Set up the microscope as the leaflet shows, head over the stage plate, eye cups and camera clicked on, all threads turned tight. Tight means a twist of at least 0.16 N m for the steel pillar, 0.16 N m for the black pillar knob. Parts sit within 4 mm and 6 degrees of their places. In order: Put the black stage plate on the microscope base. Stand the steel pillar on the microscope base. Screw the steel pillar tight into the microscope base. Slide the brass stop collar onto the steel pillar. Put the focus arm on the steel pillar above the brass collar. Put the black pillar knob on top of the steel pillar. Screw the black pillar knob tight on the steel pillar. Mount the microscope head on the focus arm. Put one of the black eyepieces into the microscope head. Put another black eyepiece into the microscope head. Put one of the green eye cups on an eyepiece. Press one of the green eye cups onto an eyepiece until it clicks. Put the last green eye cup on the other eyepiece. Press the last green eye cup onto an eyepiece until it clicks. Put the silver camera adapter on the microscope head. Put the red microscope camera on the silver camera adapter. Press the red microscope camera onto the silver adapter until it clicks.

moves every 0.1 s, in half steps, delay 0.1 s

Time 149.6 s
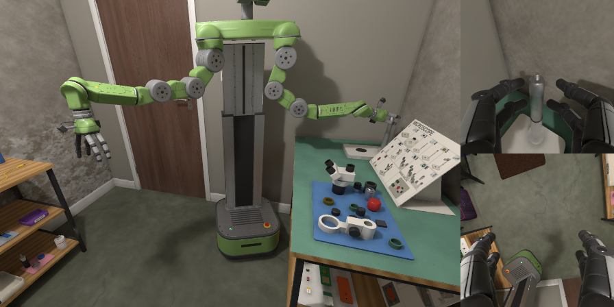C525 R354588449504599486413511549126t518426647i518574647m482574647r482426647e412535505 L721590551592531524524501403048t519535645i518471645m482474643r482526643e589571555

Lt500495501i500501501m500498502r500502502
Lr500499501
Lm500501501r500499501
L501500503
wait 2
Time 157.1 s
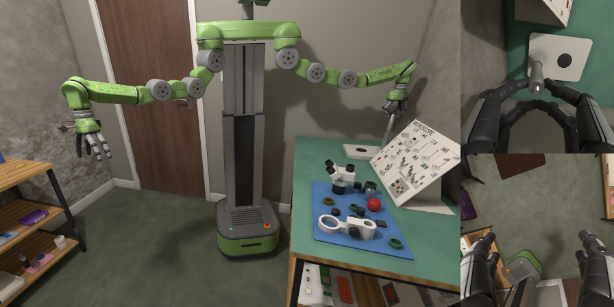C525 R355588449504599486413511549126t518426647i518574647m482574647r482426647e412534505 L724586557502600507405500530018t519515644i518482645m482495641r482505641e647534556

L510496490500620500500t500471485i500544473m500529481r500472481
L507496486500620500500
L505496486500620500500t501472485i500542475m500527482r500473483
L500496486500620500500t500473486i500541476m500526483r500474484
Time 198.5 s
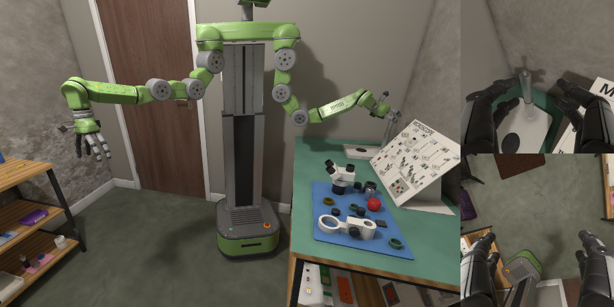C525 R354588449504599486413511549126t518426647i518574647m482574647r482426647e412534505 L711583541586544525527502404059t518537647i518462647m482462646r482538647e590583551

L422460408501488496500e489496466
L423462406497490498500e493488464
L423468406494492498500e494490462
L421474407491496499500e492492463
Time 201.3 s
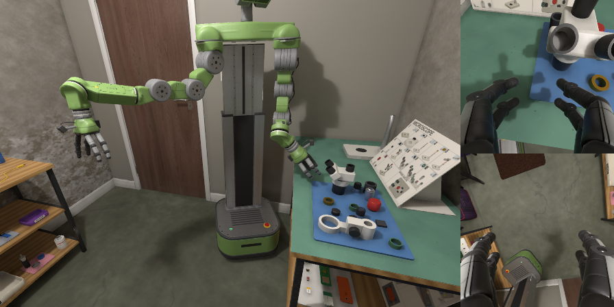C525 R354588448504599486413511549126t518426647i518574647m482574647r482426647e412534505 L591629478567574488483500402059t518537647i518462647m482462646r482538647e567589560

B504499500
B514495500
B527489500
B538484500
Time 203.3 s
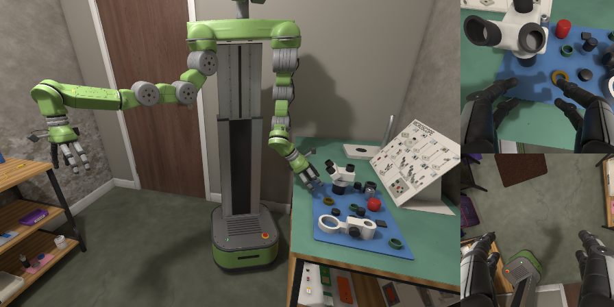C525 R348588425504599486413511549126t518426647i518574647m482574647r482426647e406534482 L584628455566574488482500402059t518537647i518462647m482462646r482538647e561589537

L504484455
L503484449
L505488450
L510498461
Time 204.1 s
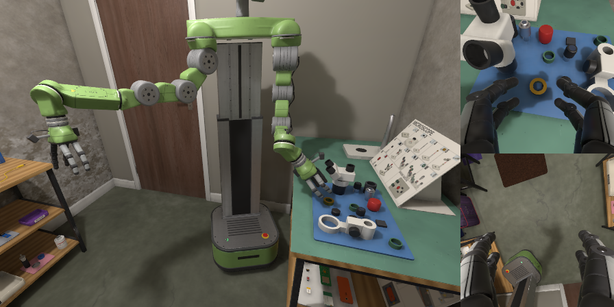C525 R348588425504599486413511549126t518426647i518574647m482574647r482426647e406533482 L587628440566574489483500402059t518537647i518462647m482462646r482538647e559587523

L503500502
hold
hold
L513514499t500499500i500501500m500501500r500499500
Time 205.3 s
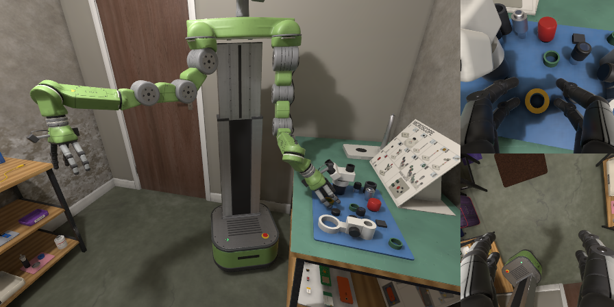C525 R348588425504599486413511549126t518426647i518574647m482574647r482426647e406533482 L596638438566574488483500402058t518537647i518463647m482463646r482537647e560587522

L503502502
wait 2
Lt500494500i500506500m500505500r500494500
Lt500489500i500511500m500511500r500489500
L501498503t500488500i500512500m500512500r500488500
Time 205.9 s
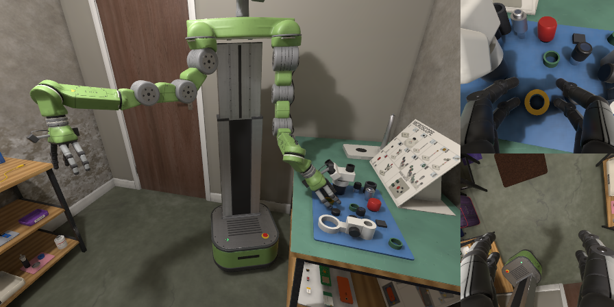C525 R348588425504599486413511549126t518426647i518574647m482574647r482426647e406533482 L597639438566574488482500402055t518535647i518464647m482464646r482536647e560588522

Lt500496499i500506499m500506499r500494499
Lt500485495i500523492m500522493r500477492
Lt500475490i500535484m500535485r500463484
Lt500476490i500533484m500538483r500462482
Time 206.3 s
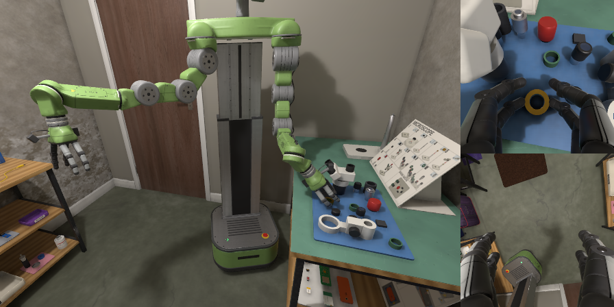C525 R348588425504599486413511549126t518426647i518574647m482574647r482426647e406533482 L597639438566574488482500402028t518522645i518479645m482474646r482526646e560588522

Lt500512505i500484507m500502501r500498501
Lm500503501
Lr500498501
L502500501m500505500r500496500
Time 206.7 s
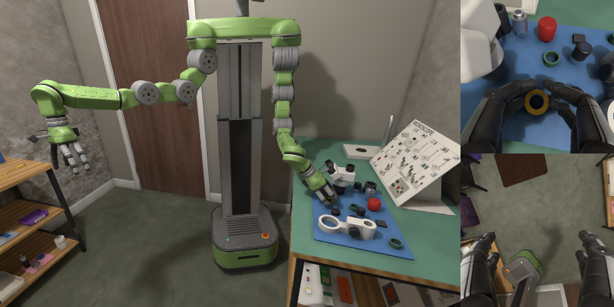C525 R348588425504599486413511549126t518426647i518574647m482574647r482426647e406533482 L597639438566574488482500402018t518519645i518485645m482473647r482526647e560588522

L503498499t500501500m500506500
L506484495499498502500i500499500m500507499r500495499
L512468486499496502500r500494499
L523454467497490501500m500508498
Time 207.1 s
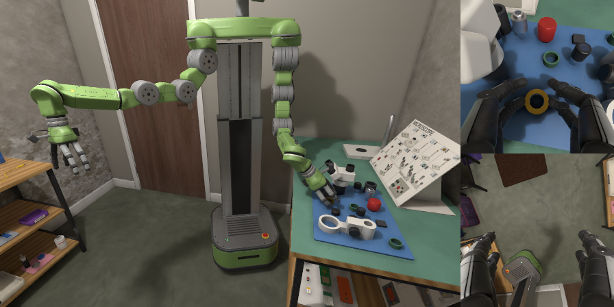C525 R348588425504599486413511549126t518426647i518574647m482574647r482426647e406533482 L597638438566574488482500402031t518524647i518477647m482473648r482527648e560587522

L534450453498484499500r500493498
L546442454501482496500m500509498
L557434466503482495500r500492498
L567426487506484492500m500509497r500491498
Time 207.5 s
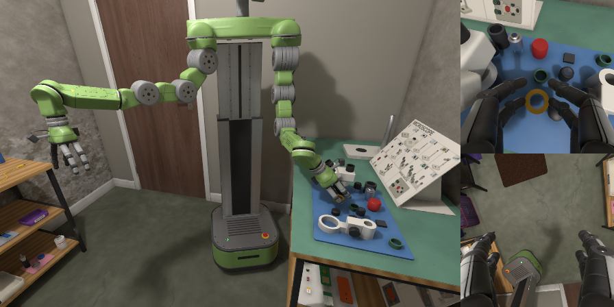C525 R348588425504599486413511549126t518426647i518574647m482574647r482426647e406533482 L603628429567574494492499400031t518524646i518476647m482474648r482527647e561584510

L574422509510486490500m500510497
L581420531512488489500r500490497
L585422549514490490500m500510497
L588428563513490492500m500511497r500489497
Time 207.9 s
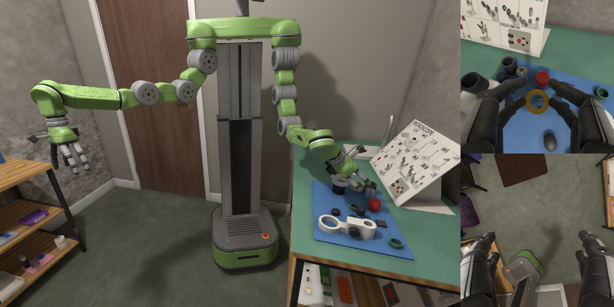C525 R348588425504599486413511549126t518426647i518574647m482574647r482426647e406533482 L618612430572569506502505400031t518524646i518476647m482474647r482527647e565580503

L587434572510488492500r500488497
L585442578509488494500
L586446580506486495500m500512497r500487497
L585450585505486496500m500512496r500487496
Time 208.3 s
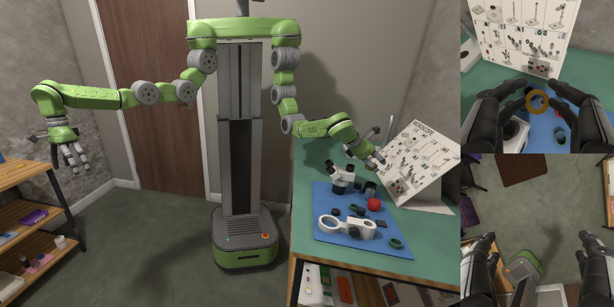C525 R348588425504599486413511549126t518426647i518574647m482574647r482426647e406533482 L636598444574565516510513401031t518524646i518476647m482474647r482526647e570578506

L584456589504486498500m500513496r500486496
L584462594501486498500
L581466597500484500500r500486496
L580470599499486502500m500514496r500485496
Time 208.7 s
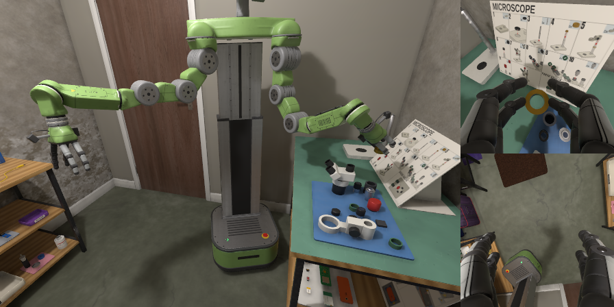C525 R348588425504599486413511549126t518426647i518574647m482574647r482426647e406533482 L651590459573564524519515403031t518524646i518476647m482474647r482526647e575578510

L579472600498488503500
L578474602497488505500r500484496
L578476602497490505500m500515495r500484495
L577478604494490505500
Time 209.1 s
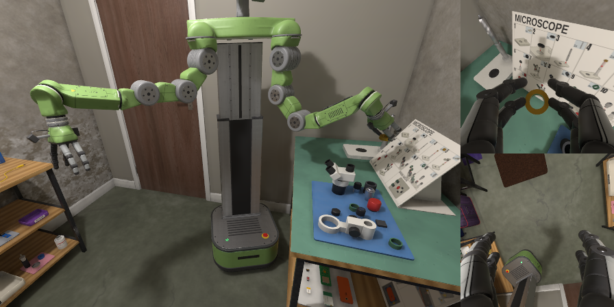C525 R348588425504599486413511549126t518426647i518574647m482574647r482426647e406533482 L669583482569566530528514405031t518524646i518476647m482474647r482526647e581577514

L577478604494490505500m500516495r500483495
L577478604494490505500
L577478604492488504500r500482495
L577478604491488503500m500517495
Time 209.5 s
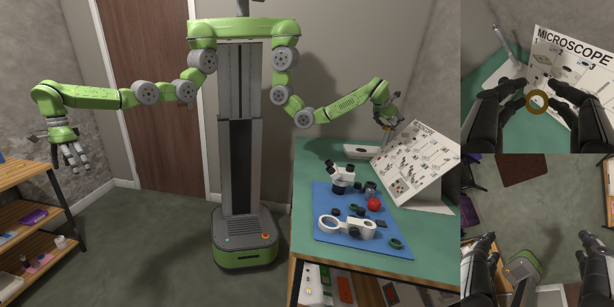C525 R348588425504599486413511549126t518426647i518574647m482574647r482426647e406533482 L685579503563571532534511407031t518524646i518476647m482474647r482526647e590574518

L578478602491488503500r500482494
L579478600492488502500m500518495r500481494
L582478600492490497500
L584482596490492493500m500519494
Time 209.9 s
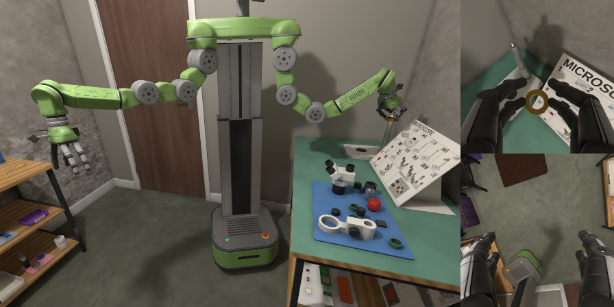C525 R348588425504599486413511549126t518426647i518574647m482574647r482426647e406533481 L701575524558574533542507410031t518524646i518476647m482474647r482526647e603569523

L584484594491496492500r500480494
L576488584494502491500
L566494574497508491500m500520494
L548500562499514497500
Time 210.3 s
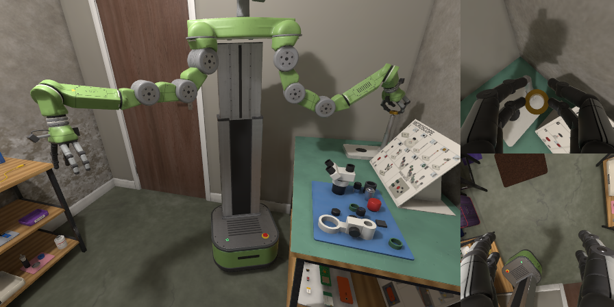C525 R348588425504599486413511549126t518426647i518574647m482574647r482426647e406533481 L716572541560574531546500411031t518524646i518476647m482474647r482525647e614563531

L529502546499516504500m500521493r500479493
L514502526499512504500
hold
Lm500522493r500478493
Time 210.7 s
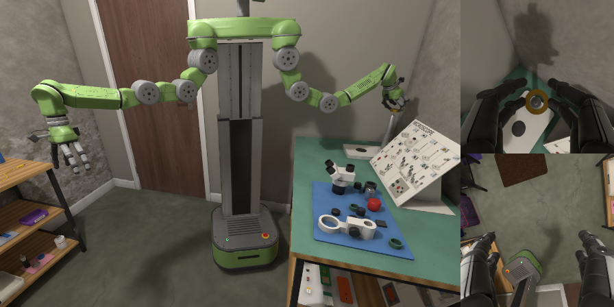C525 R348588425504599486413511549126t518426647i518574647m482574647r482426647e406533481 L726572553562575525538500407031t518524646i518476647m482474647r482525647e618560537

hold
Lm500523493
Lm500523492
Lr500477492
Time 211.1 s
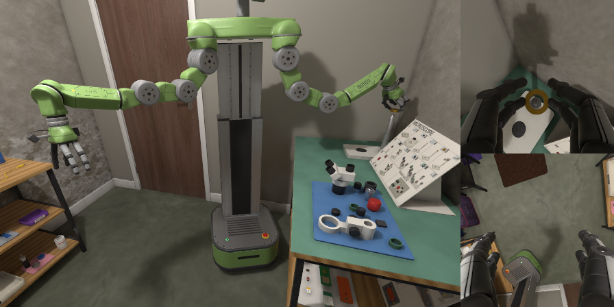C525 R348588425504599486413511549126t518426647i518574647m482574647r482426647e406533481 L726572553562574525537500407031t518524646i518476647m482474647r482525647e618561537

L498502503m500524492
L498506503
L498508503
L498510503m500525491r500476492
L499514502
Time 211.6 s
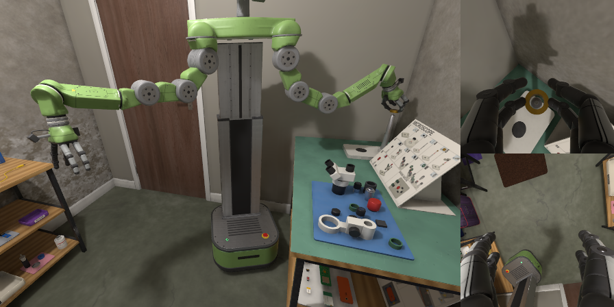C525 R348588425504599486413511549126t518426647i518574647m482574647r482426647e406533481 L725573553562574525537500407031t518524646i518476647m482474647r482525647e618561537

L501520503
L501520503m500526491r500475491
L499518502
L499512502
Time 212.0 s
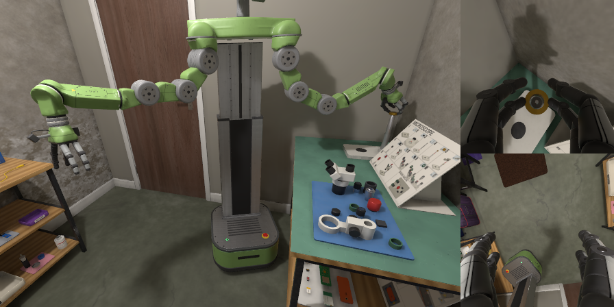C525 R348588425504599486413511549126t518426647i518574647m482574647r482426647e406533481 L725577553562574525537500407031t518524646i518476647m482474647r482525647e617563537

L499510502m500527490
L499508502r500474491
hold
hold
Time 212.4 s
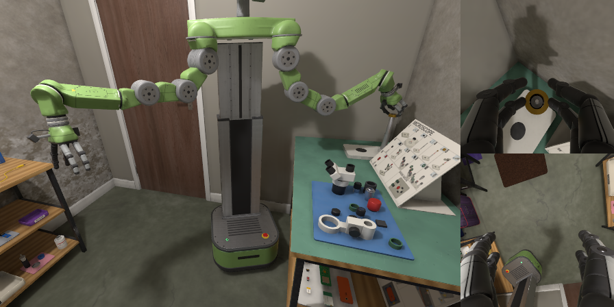C525 R348588425504599486413511549126t518426647i518574647m482574647r482426647e406533481 L725580553562574525537500407031t518524646i518476647m482475647r482525647e616564537

Lm500528490r500473490
hold
Lm500528489
hold
L498498503m500529489r500472490
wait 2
Lr500471489
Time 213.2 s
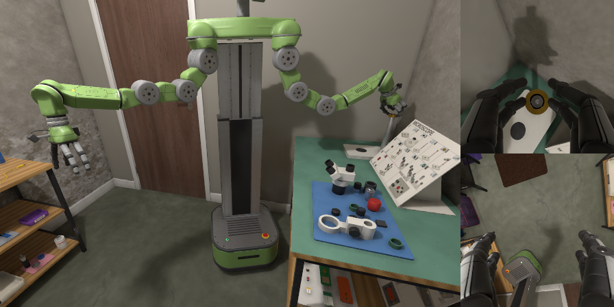C525 R348588425504599486413511549126t518426647i518574647m482574647r482426647e406533481 L725580553562574525537500407031t518524646i518476647m482475647r482525647e616564537

Lm500530488
L499502502
L499520502
L499544502r500470489
L499564502m500531488r500470488
L499572502
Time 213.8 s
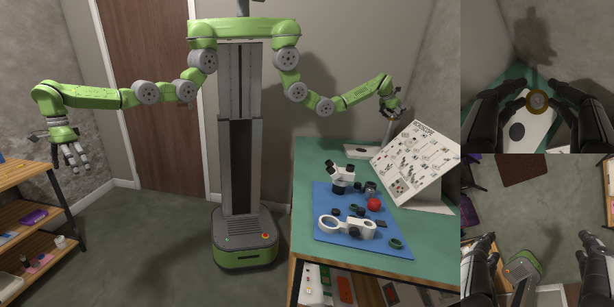C525 R348588425504599486413511549126t518426647i518574647m482574647r482426647e406533481 L725586553562574525537500407031t518524646i518476647m482475647r482525647e615565537

L499576502m500531487
L499574502r500469488
L499562502
L499544502m500532487
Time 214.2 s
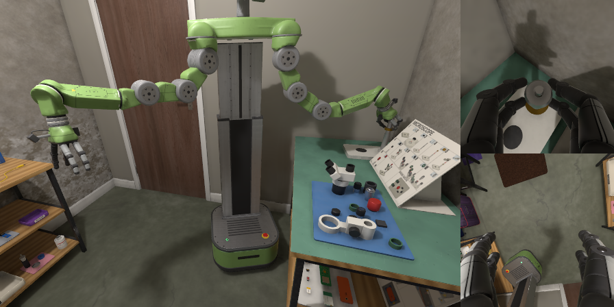C525 R348588425504599486413511549126t518426647i518574647m482574647r482426647e406533481 L725601553562574525537500407031t518524646i518476647m482475647r482525647e611570537

L499522502r500468487
L499508502
Lm500532486
hold
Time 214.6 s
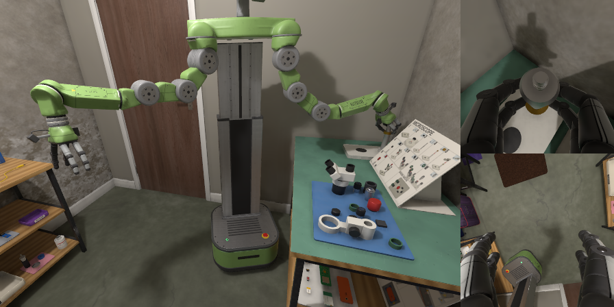C525 R348588425504599486413511549126t518426647i518574647m482574647r482426647e406533481 L725605553562574525537500407031t518524646i518476647m482475647r482525647e610571537

Lt500512500i500489500m500510497r500490497
Lt500514500i500486500m500485500r500515500
Lm500484501
Lm500483501r500516500
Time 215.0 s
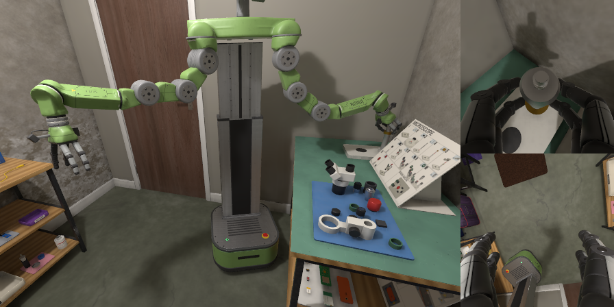C525 R348588425504599486413511549126t518426647i518574647m482574647r482426647e406533481 L725606553562574525537500407053t518535647i518466647m482470647r482531647e610571537

Lm500492500r500508500
Lm500500499r500501500
Lm500504499r500497500
Lr500496500
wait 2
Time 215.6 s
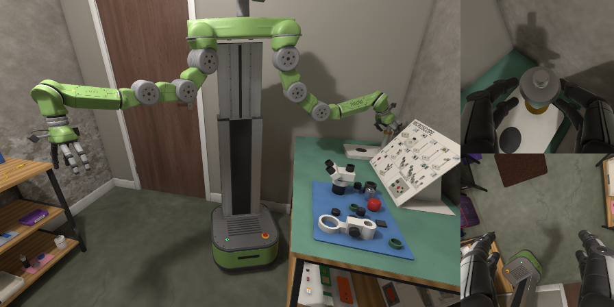C525 R348588425504599486413511549126t518426647i518574647m482574647r482426647e406533481 L725605553562574525537500407059t518537646i518463647m482461647r482539647e610571537

L487486501
L471470497500502500500
L446462490500504500500
L423462481498506499500
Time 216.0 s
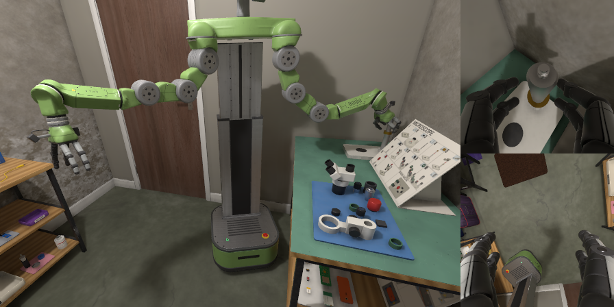C525 R348588425504599486413511549126t518426647i518574647m482574647r482426647e406533481 L721602552563574524536500407059t518537646i518463647m482462647r482538647e608572537

Re500498500 L407460466492500497500e431536491
L402460445487494498500
L405464426481488499500
L411470410476482500500
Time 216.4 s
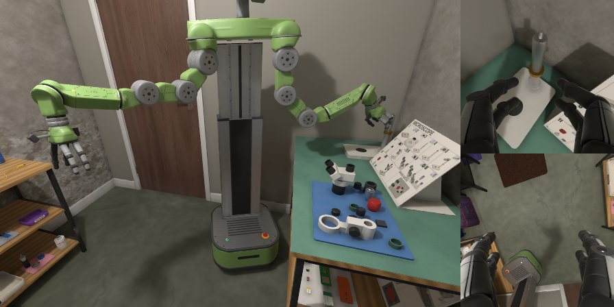C525 R348588425504599486413511549126t518426647i518574647m482574647r482426647e406533481 L702593543564574520537493407059t518537646i518463647m482462647r482538647e594579535

L421482400473476504500
L429492391472474505500
L434502387473474508500
L439510383474476509500
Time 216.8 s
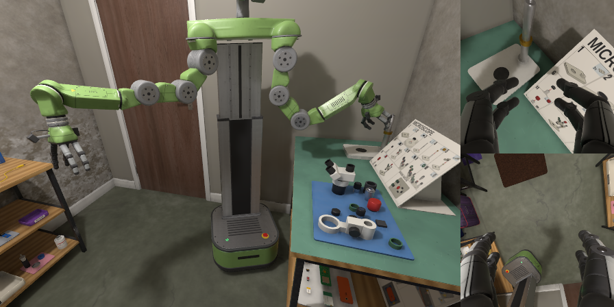C525 R348588425504599486413511549126t518426647i518574647m482574647r482426647e406533481 L686590522561578516551477417059t518537646i518463647m482462647r482538647e585580531

L444516384478480511500
L445520382482484512500
L444524384488490514500
L442526383491492513500
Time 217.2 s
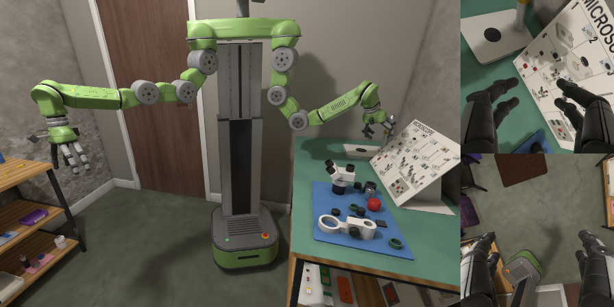C525 R348588425504599486413511549126t518426647i518574647m482574647r482426647e406533481 L673593498553584513564470429059t518537646i518463647m482462647r482538647e583580524

L441526384487484513500
L443524386478472514500
L444524391469452517500
L447520396462434520500
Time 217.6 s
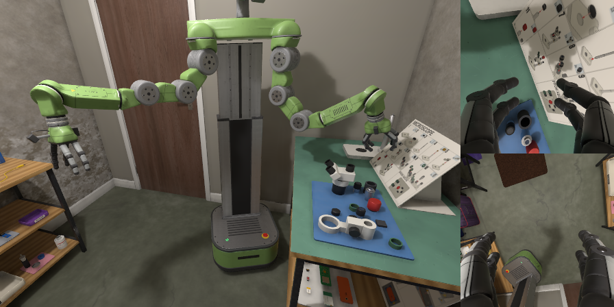C525 R348588425504599486413511549126t518426647i518574647m482574647r482426647e406533481 L661599474544589510576469443059t518537646i518463647m482462647r482538647e583578516

L449520405460422519500
L453516412462418520500
L454516418466414521500
L456516419471412521500
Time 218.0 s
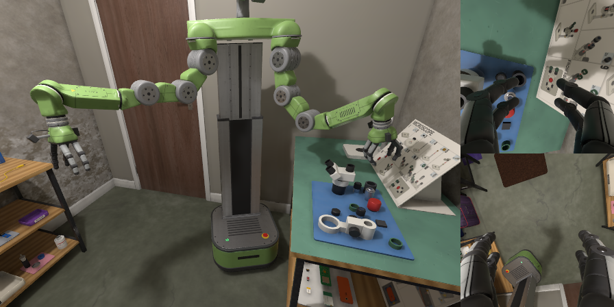C525 R348588425504599486413511549126t518426647i518574647m482574647r482426647e406533482 L650603454527596505596473501059t518537646i518463647m482462647r482538647e587575506

L456518419475412522500
L451518416478410521500
L443518410484410520500
L435520404489414519500
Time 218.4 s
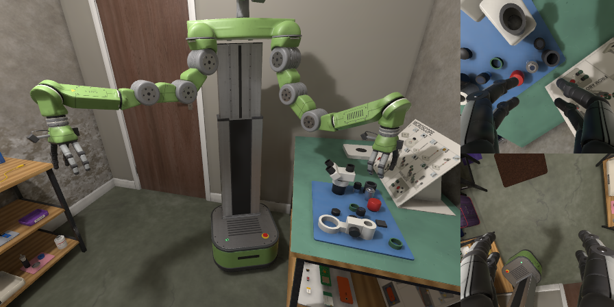C525 R348588425504599486413511549126t518426647i518574647m482574647r482426647e406533482 L639607436510599502578491562059t518537646i518463647m482462647r482538647e591571496

L425522405493430517500
L415522408497446512500
L406522414497466508500
L400522419498482503500
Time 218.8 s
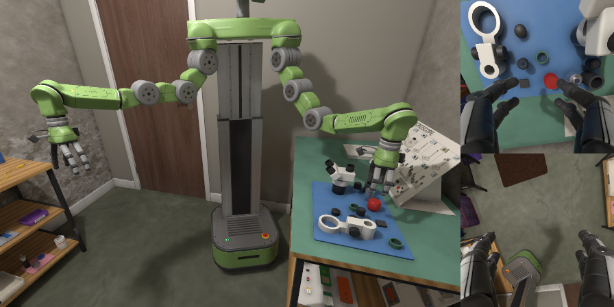C525 R348588425504599486413511549126t518426647i518574647m482574647r482426647e406533482 L625611418500600502545499590059t518537646i518463647m482462647r482538647e589566484

L403522429
L412522437
L429522451497502498500
L448518462
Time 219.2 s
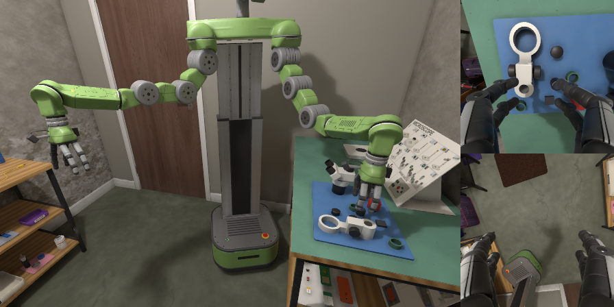C525 R348588425504599486413511549126t518426647i518574647m482574647r482426647e406533482 L605616403498600502537499593059t518537646i518463647m482462647r482538647e581561475

L473510479497502498500
L490502493
hold
hold
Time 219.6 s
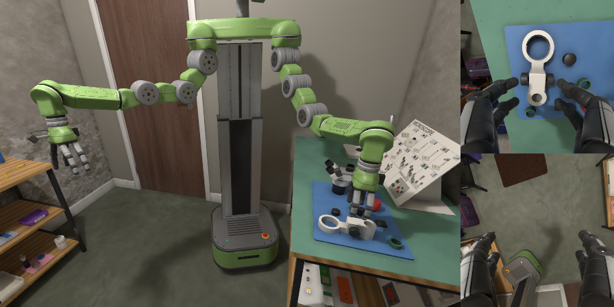C525 R348588425504599486413511549126t518426647i518574647m482574647r482426647e406533482 L597619397500600501538499593059t518537646i518463647m482462647r482538647e578559472

hold
hold
L503500502
L505500503
hold
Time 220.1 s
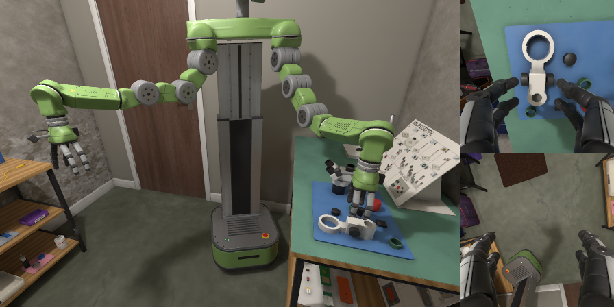C525 R348588425504599486413511549126t518426647i518574647m482574647r482426647e406533482 L597619397500600500538500593059t518537646i518463647m482462647r482538647e578559472

hold
hold
L503516502t500498500i500503500m500503500r500497500e501484498
L504534501t500494500i500509499m500509499r500490499
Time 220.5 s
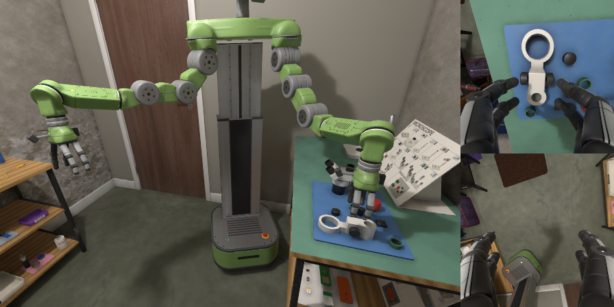C525 R348588425504599486413511549126t518426647i518574647m482574647r482426647e406533482 L598619397500600500538500593059t518537646i518463647m482462647r482538647e578559472

L504544501t500498500i500503500m500503500r500497500
L503546502t500501500i500498500m500499500r500501500
L503538502497500501500r500504500
L502530504
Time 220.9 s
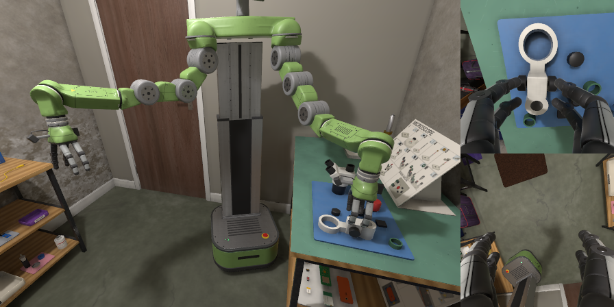C525 R348588425504599486413511549126t518426647i518574647m482574647r482426647e406532482 L598627397500600501538499593052t518535646i518467647m482466646r482533647e578557471

L501518503i500499500
L501510503
hold
hold
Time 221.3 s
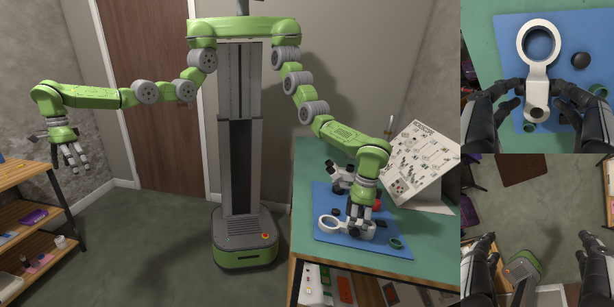C525 R348588425504599486413511549126t518426647i518574647m482574647r482426647e406532482 L598632397500600500538500593056t518536646i518464647m482464646r482536647e579556471

hold
Lt500495500i500506500m500505500r500494500
Lt500489500i500511500m500511500r500489500
Lt500488500i500512500m500512500r500488500
Lt500489500i500512500m500512500r500488500
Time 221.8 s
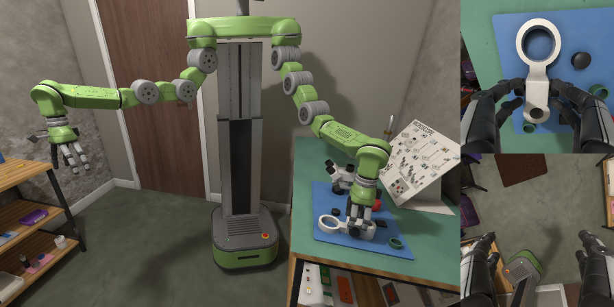C525 R348588425504599486413511549126t518426647i518574647m482574647r482426647e406532482 L598632397500600500538500593041t518528647i518471647m482471647r482529647e579557471

Lt500492498i500512497m500512497r500488497
Lt500480491i500530487m500529487r500471487
Lt500468484i500544474m500544475r500456474
Lt500467483i500546472m500545473r500455473
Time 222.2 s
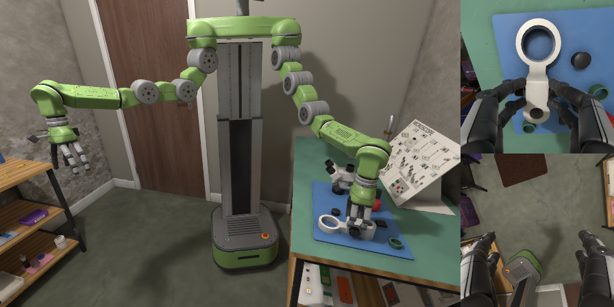C525 R348588425504599486413511549126t518426647i518574647m482574647r482426647e406532482 L598632397500600500538500593032t518524646i518476646m482476646r482524646e579557471

Lm500545473r500455473
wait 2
L502494504
L504478508
L510458517
L522438532
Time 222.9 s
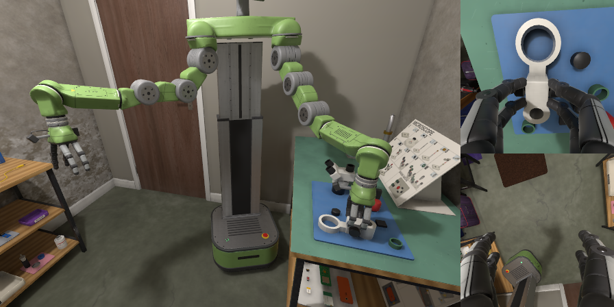C525 R348588425504599486413511549126t518426647i518574647m482574647r482426647e406532482 L599632398500600500538500593031t518523646i518476646m482476646r482523646e579558472

L535424551497498501500
L559414560497500498500
L579412559496502495500
L596416554495506494500
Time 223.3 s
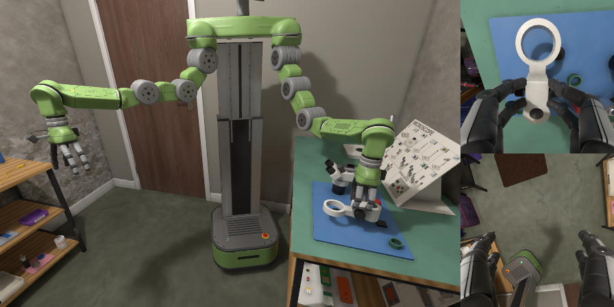C525 R348588425504599486413511549126t518426647i518574647m482574647r482426647e406532482 L606618406501600498538502593031t518523646i518476646m482476646r482523646e580565480

L608420552493508495500
L612424552492510494500
L614424554490510493500
L613428558491510492500
